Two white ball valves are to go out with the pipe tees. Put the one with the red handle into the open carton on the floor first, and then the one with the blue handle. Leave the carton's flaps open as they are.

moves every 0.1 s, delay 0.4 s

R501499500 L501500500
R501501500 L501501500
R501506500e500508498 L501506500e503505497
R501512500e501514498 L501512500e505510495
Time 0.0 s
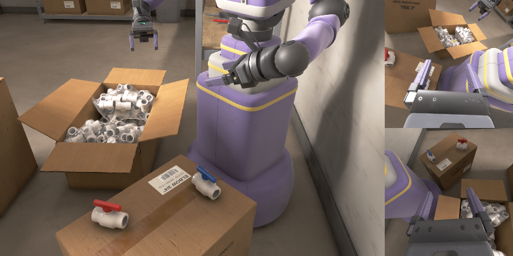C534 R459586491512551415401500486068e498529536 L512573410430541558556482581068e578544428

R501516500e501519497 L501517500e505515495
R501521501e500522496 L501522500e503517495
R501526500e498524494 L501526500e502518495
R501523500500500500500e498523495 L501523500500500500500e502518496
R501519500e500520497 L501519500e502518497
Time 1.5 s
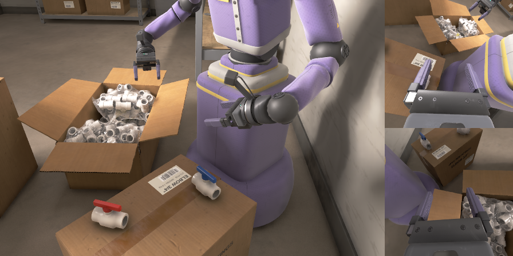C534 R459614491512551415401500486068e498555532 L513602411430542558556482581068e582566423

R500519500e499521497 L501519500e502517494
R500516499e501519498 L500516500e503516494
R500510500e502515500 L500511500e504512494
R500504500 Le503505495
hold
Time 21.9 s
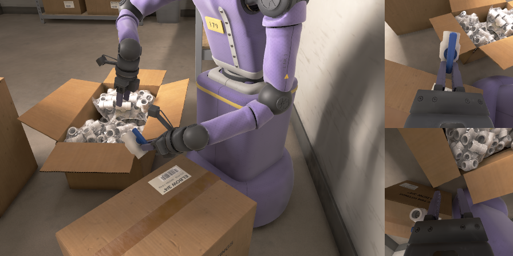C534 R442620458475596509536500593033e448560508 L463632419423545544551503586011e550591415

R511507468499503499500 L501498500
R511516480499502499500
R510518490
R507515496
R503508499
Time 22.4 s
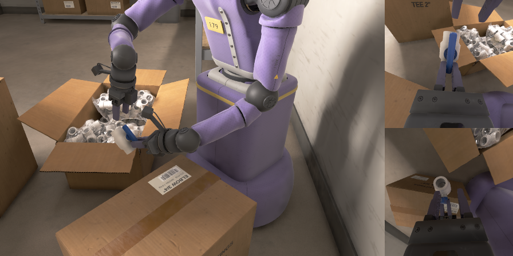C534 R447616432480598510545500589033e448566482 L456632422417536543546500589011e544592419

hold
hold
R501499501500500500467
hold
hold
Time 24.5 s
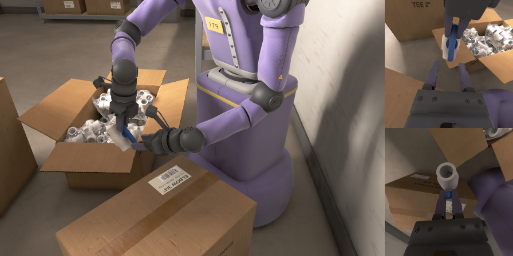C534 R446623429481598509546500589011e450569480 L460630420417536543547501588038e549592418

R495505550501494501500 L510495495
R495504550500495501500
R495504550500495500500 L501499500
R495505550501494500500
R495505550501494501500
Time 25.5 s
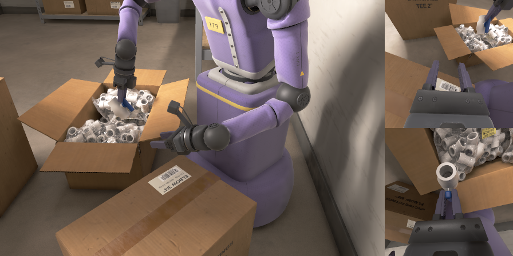C534 R436628482478597506527501596011e453547524 L474623413417536543547500588038e563590414

R497511548501495501500
R498516546500495501500
R500525539500495501500
R503534531501496501500
R507541519501498500500
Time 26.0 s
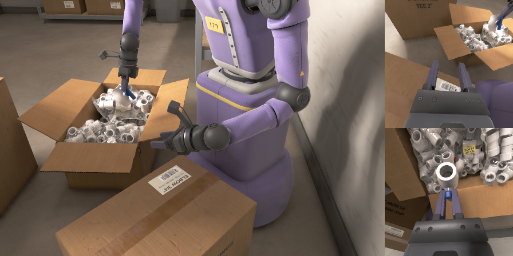C534 R433632510476597503516500599011e457535531 L474623413417536543547500588038e562590414

R510546507500499500500
R510546500
R509542498
R508533498
R506525498500501501500
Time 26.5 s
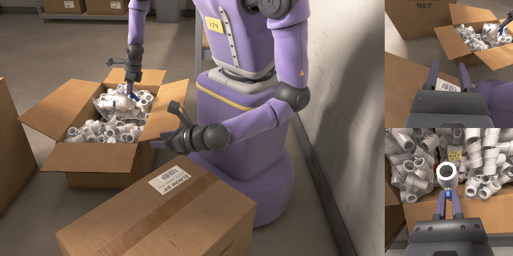C534 R433648529476597502508500600011e458548529 L474623413417536543547500588038e562590414

R505520498
R503516498500500501519
R503510499
R502503500500501500500
hold
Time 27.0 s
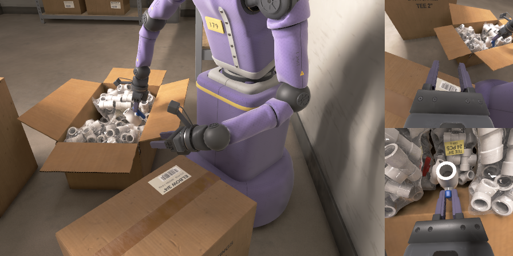C534 R437669530476597502507500600011e467571521 L474623413417536543547500588038e562590414

hold
R500494500
R498487500
R497477500
R496468500
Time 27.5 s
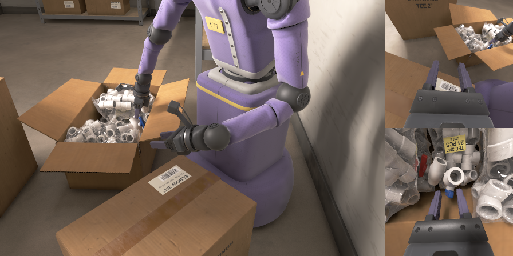C534 R438674529476597502508500600030e471579514 L474623413417536543547500588038e562590414

R495460501500499500503
R494456501
R493454501
R493453502
R494456502
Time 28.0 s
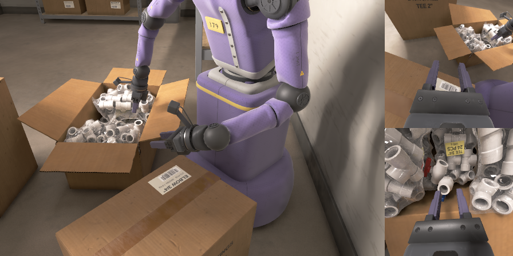C534 R436665529475597502508500600030e464566524 L474623413417536543547500588038e562590414

R496461501
R497469501
R497478501
R498488500
R500495500
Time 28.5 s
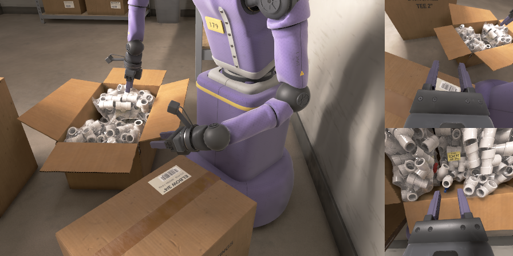C534 R432640529476597502507500600033e457540531 L474623413417536543547500588038e562590414

hold
hold
hold
hold
hold
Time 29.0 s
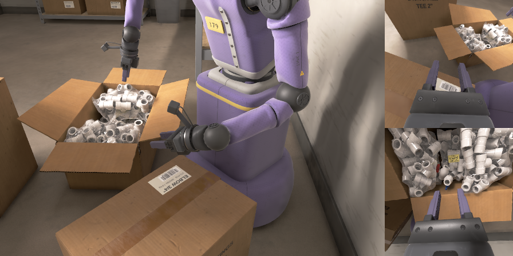C534 R430630530476597502507500600033e458531532 L474623413417536543547500588038e562590414

R503500500
hold
R503499501
hold
hold
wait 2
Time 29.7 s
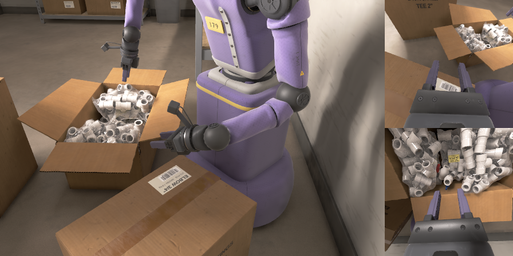C534 R430631530476597502507500600033e458531532 L474623413417536543547500588038e562590414

hold
hold
hold
hold
hold
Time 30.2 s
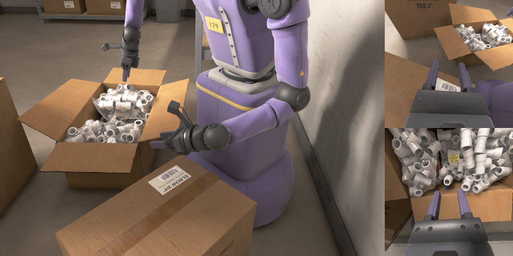C534 R431630530476597502507500600033e458531532 L474623413417536543547500588038e562590414

hold
hold
hold
hold
hold
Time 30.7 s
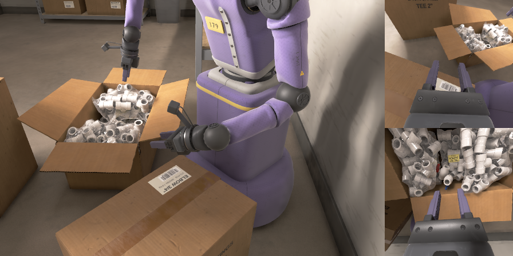C534 R431630530476597502507500600033e458531532 L474623413417536543547500588038e562590414

done
